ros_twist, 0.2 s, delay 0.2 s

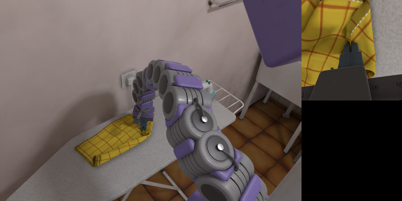R 609 -95 896, 0 0 -100, -69 -72 0, 2. Base. Camera -17 325 1782, 59 -43 -68, -58 -81 1

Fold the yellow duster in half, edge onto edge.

twist: {linear: {x: -0.028, y: -0.024, z: 0.173}, angular: {x: 0.03, y: -0.06, z: 0.05}}
gripper: {position: 0.005}
cmd_vel: {linear: {x: 0.000, y: 0.000}, angular: {z: 0.00}}
